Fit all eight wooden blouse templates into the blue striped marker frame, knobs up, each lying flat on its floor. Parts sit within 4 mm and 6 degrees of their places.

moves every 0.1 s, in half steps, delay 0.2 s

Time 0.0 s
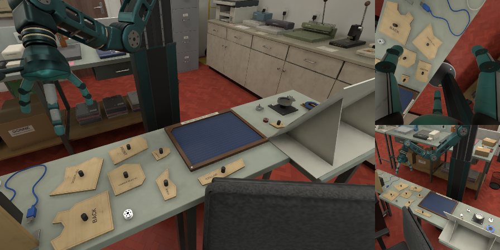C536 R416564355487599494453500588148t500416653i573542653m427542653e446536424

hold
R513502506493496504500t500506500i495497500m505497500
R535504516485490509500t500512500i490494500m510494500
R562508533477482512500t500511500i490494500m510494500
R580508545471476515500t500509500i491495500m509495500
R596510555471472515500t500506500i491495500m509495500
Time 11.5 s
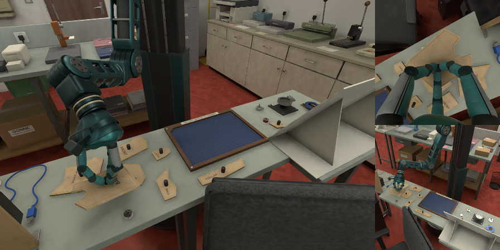C536 R452590325500595468413516547006t500491652i512507652m490506652e448555415

R599492597493456504500
R598496595495454503500
R600498594498452504500
R600500594502452503500
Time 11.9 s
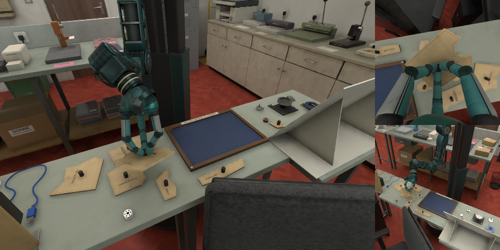C536 R472586345508591459403516518006t500491652i512507652m490506652e453559434

R602502593504450502500
R602506593505450504500
R602508593508450505500
R601512591510452506500
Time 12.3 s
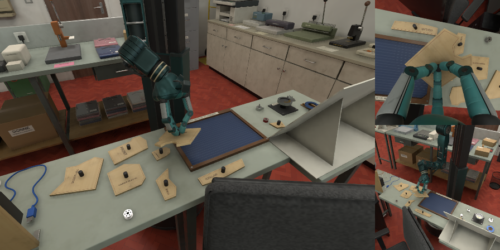C536 R493586364518591463402513485006t500491652i512507652m490506652e453560443

R600514590512454509500
R595518585515458514500
R591522579518462519500
R582526572521466523500
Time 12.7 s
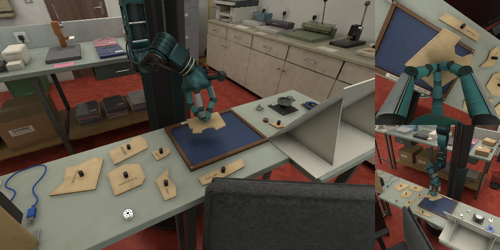C536 R514588384523594475412509453006t500491652i512507652m490506652e453560442

R573530564521470527500
R559532553520478525500
R545534541515484521500
R523536523510492513500
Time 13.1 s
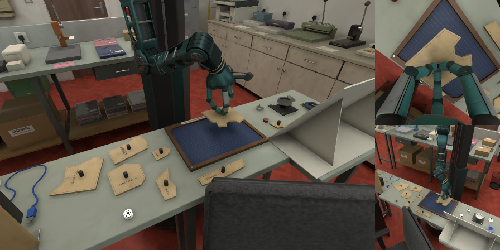C536 R531594399511599492425503434006t500491652i512507652m490506652e464558433

R508534509i482488489m517491489
R501526502
R500516500t501512494i485490491m514493492
R499508498t501510495i487491492m512494493
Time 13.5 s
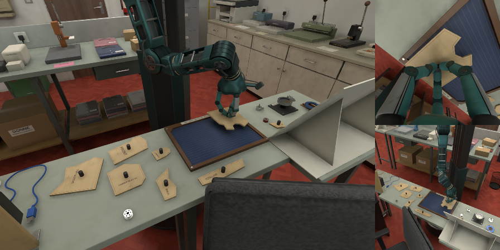C536 R537601405500600500430500429006t500491652i512507652m490506652e471557430

Ri487491492m512494493
R500500500i487491492m512494493
Ri487491492m512494493
Ri487491492m512494493
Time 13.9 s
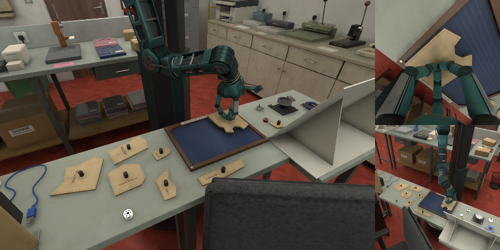C536 R537604405500600500430501429006t500490653i512507652m490506652e471557430

R498502501499498494500i487491492m512494493
R499506503498498489500i487491492m512494493
R499510503i487491492m512494493
R500510500i487491492m512494493
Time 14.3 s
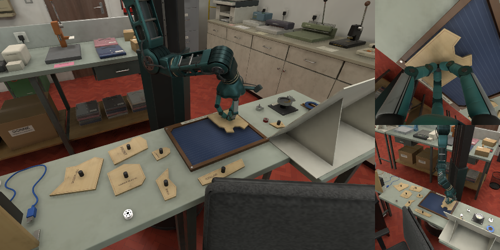C536 R536604405503600500430502428006t500490653i512507652m490506652e470557431

R499508503i487491492m512494493
R500508504i487491492m512494493
R501506506i487491492m512494493
Ri487491492m512495493
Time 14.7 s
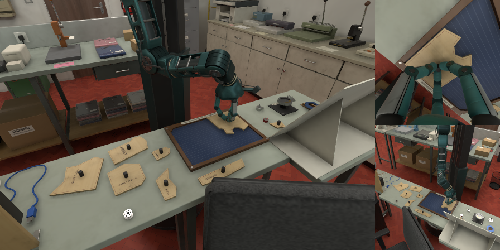C536 R537606406505600500430503428006t500490653i512507652m490506652e468558432

Ri487491492m512495493
R499500503t501511495i487491492m512495493
Ri487490492m512495493
Rt501511494i486490491m513494492
Rt501509495i488492493m511495494
R499502503t500503498i496497498m504498498
Rt500499500i501500500m499500500
Rt500499500i501501500m499501500
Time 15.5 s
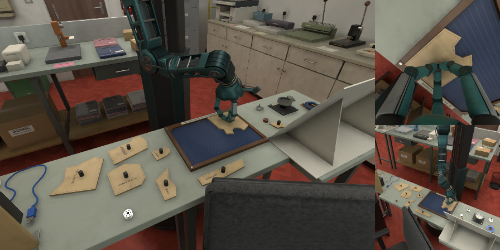C536 R537607406505600500430503428006t500490653i512507653m490506652e468558432

Rt500498500i501501500m498501500
R500500500t500498500i501501500m498501500
R500496500t500493500i504502499m495503500
R500482500t500489500i509505499m491505500
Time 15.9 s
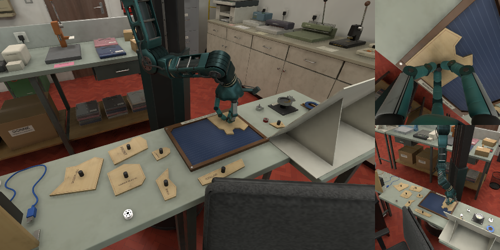C536 R537607407505600500430503428011t500488653i515508653m489507652e468558432

R496468498499500498500i507504499m493504500
R480464491494504490500i503502500
R459466482490510480500i499499500
R435470473487516475500
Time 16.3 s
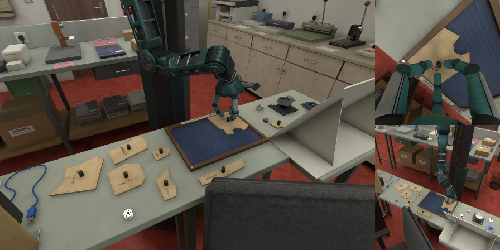C536 R536602406506600499430504428030t500478653i522512652m481511652e468558432

R420474466485522474500
R406480463484528477500
R397486459484532481500
R389492454487536489500
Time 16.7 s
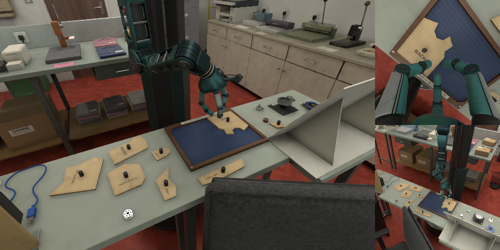C536 R523596400523596488423511437029t500477653i520512652m480511652e455560441

R383494451490540494500
R379498449494544501500
R377502450499548505500
R377504450505548509500
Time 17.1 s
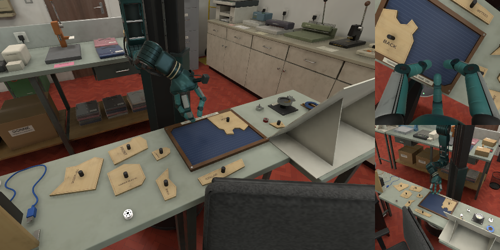C536 R499594390526593473410514459029t500477653i520511652m480511652e447558458

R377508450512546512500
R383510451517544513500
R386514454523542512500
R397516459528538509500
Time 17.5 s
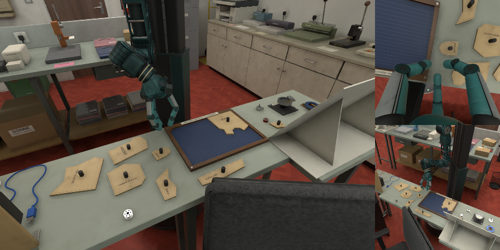C536 R473595380512595472401510491029t500477653i520511652m480511652e453558460

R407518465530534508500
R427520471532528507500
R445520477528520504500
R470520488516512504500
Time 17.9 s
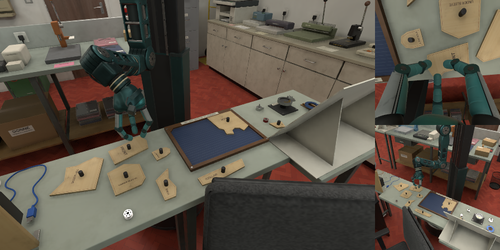C536 R453599373502599489402504518029t500477653i520511652m480511652e453560445

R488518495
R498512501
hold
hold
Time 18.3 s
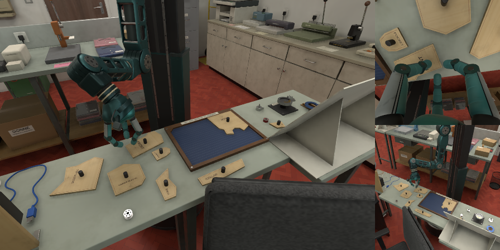C536 R447603371500600500403500526029t500477653i520511652m480511652e451559436

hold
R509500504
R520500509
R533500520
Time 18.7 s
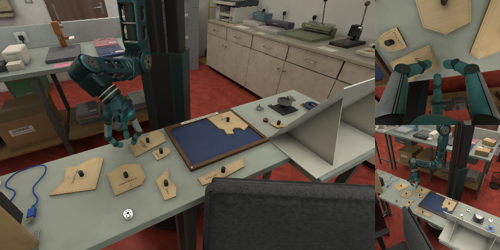C536 R447603371499600500403500526029t500477653i520511652m480511652e451559437

R543500526
R550500529501500497500
R549500527
R537502520
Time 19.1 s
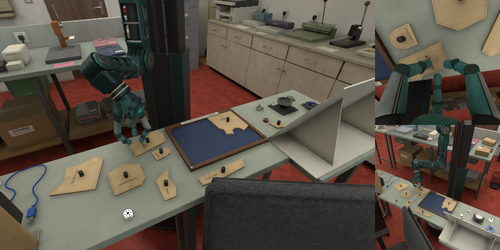C536 R454603375499600500403499526029t500477653i520511652m480511652e452560441

R526500512
R513500506
R504500502
hold
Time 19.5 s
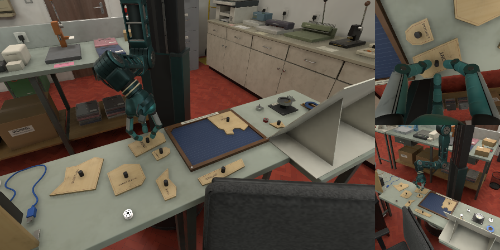C536 R462603379500600500403500526029t500477653i520511652m480511652e453560447

hold
R500510500t500504499i498499500m502499500
R500518500t500506499i496498500m504498500
R498524501t500505500
R498522501t500504500i496498500m504498500
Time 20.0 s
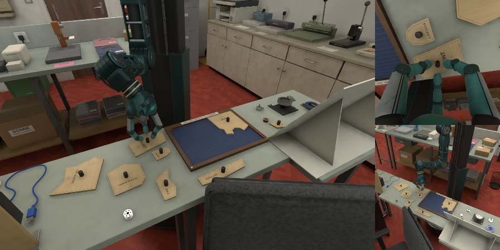C536 R462604379500600500403500526027t500479652i519511652m481511652e453560448

R500516500t500504500i496498500m504498500
R500508500t500505500i496498500m504498500
Rt500504500i496498500m504498500
Rt500504500i496498500m504498500
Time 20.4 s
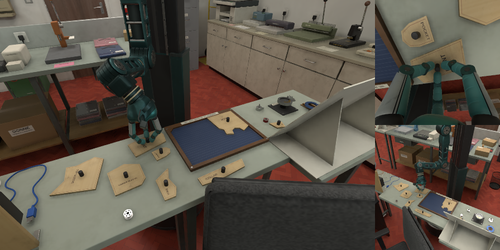C536 R462608379500600500403500526016t500485652i515508652m486508652e454560448

Rt500505500i496498500m504498500
Rt500501500i499499500m501499500
Rt500505497i493496496m507496496
Rt500510494i486492491m514492491
R500500500t500514492i482490488m517490488
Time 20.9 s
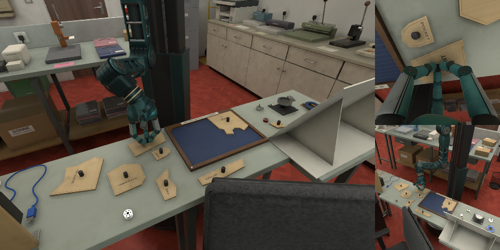C536 R462608379500600500403500526009t500488653i512507653m489506653e454560448

R500492500t500513493
R500480500m516491490
R500468500
R503460501498496501500
R514454503489480502500
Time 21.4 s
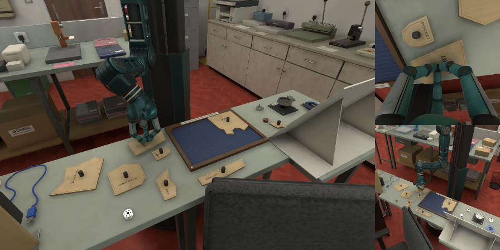C536 R462607379500600500403500526006t500490652i511506652m490506652e453560448

R525454506479462501500
R538458512471446499500
R546464515469436500500
R552472518470432501500
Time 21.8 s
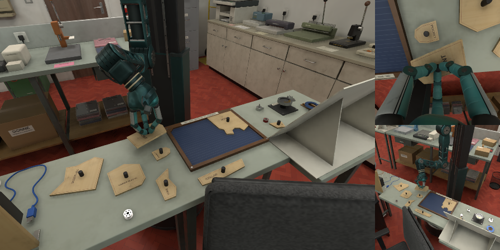C536 R464598380500600492401501512006t500490652i511506652m490506652e453560449

R557478517470432501500
R558486519472432503500
R558492519474432506500
R556498520474432511500
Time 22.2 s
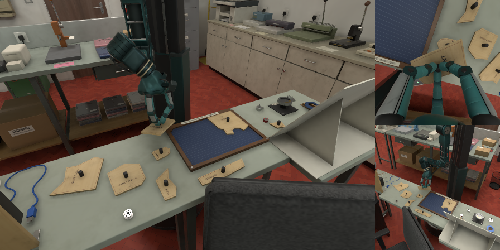C536 R475591382508596472406498465006t500490652i511506652m490506652e453559454

R554502521473434514500
R549504520471434515500
R542506517470434516500
R534504515466436518500
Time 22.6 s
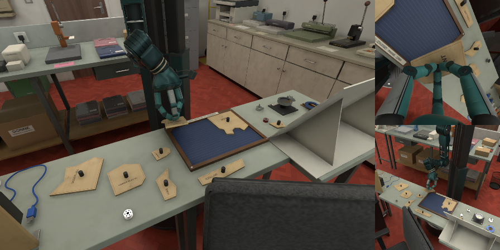C536 R489590387519589459440477424006t500490652i511506652m490506652e448559456

R526502512465438519500
R517498509466438520500
R510496506466440520500
R504496500465440523500
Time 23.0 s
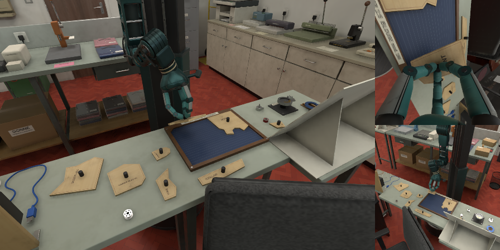C536 R495591389528582450478455414006t500490652i511506652m490506652e445558457

R501498497467440527500
R497502495472440531500
R494504494473440532500
R494508494477438535500
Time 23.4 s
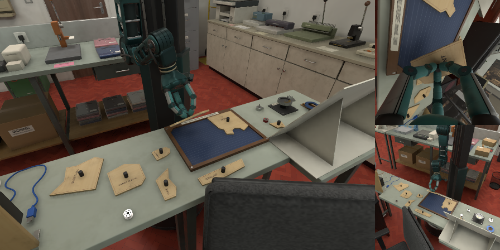C536 R497590389538574445523435428006t500490652i511506652m490506652e442558458

R496512493480438537500
R502512492483438538500
R506510494484440540500
R514506496486438539500
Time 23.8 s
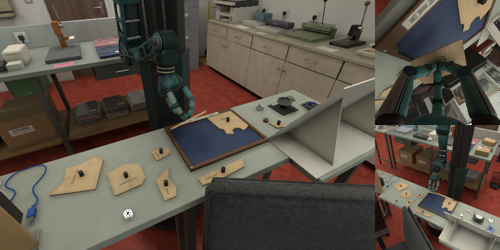C536 R496592388544576452570438465006t500490652i511506652m490506652e442558456

R521504499489438539500
R527500502492438537500
R531496505492438537500
R537494508495436538500
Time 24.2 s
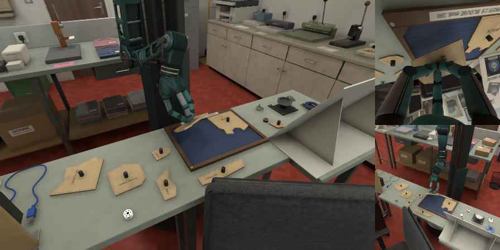C536 R498594388541583462590456502006t500490652i511506652m490506652e444559451

R541494510499436538500
R542498512504436537500
R543502514505436536500
R543508514508436537500
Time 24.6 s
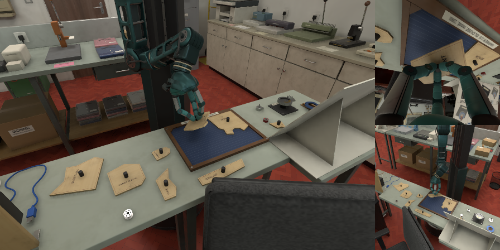C536 R505593390531592476588482545006t500490652i511506652m490506652e451560444

R539514514512438535500
R532522511514444531500
R524528509511454526500
R513532506507472516500
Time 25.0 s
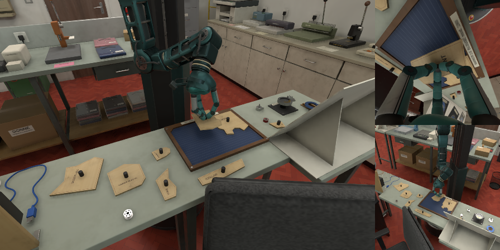C536 R514595393512599492561499580006t500490652i511506652m490506652e462559439

R504532502
R498526501
R498518501
R500508500
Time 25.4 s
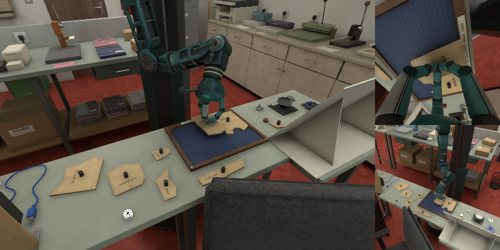C536 R517601394499600500541501591006t500490652i511506652m490506652e466559437

hold
hold
hold
R500502500
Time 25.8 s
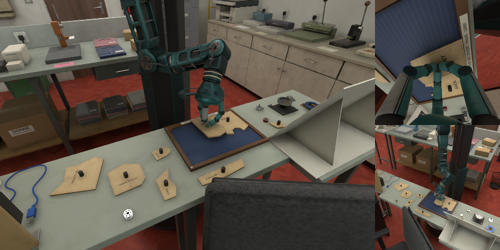C536 R517604394500600500542500591006t500490652i511506652m490506652e465559438

R499506498499500503500
R501510497499502503500
R502510499
R500510500
R500508504
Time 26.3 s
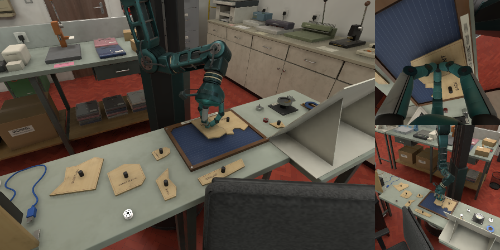C536 R517605394499600499542501591006t500490652i511506652m490506652e466559437

R501506506
R502504503
R501504502
hold
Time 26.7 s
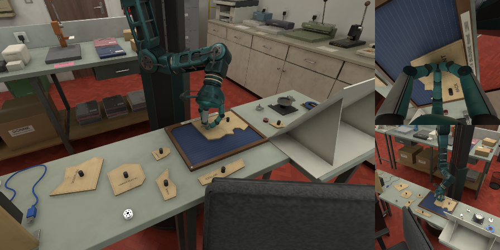C536 R517607395499600499543501590006t500490652i511506652m490506652e465559438

hold
Rt500510494i487492492m512493493
R500502500t500504498i495497497m505497498
Rt500499500i501500500m499500500
Rt500499500
R500500500501500502500t500498500i501501500m499501500
R500496500t500498500i502501500m498501500
R500482500t500494500i504503500m496503500
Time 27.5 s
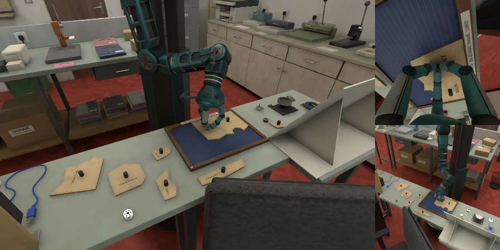C536 R517607395499600499543501590010t500488652i512507652m489507652e465559438

R496468498499500498500t500491500i507504500m492505500
R482464485492508491500t500492500m493504500
R462466471484516484500
R444470457478524478500
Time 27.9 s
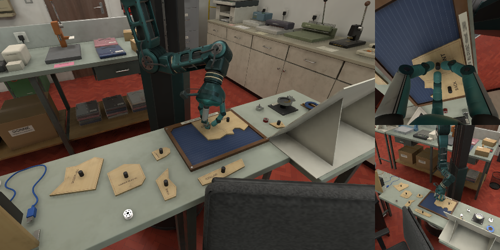C536 R517604395499600499542501591020t500482652i516509652m484509652e466559437

R430474444476530475500
R418480432475536478500
R410486428478540483500
R406492424484542489500
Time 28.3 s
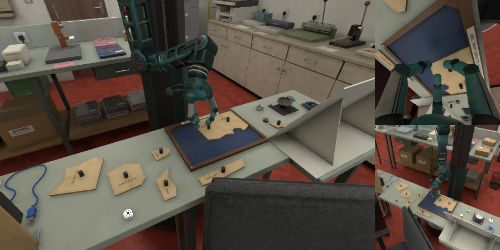C536 R507597386512598485557506582029t500477652i520511652m480512652e455560442

R403496418489544493500
R400500415496546498500
R400504415504546500500
R403508416514542503500
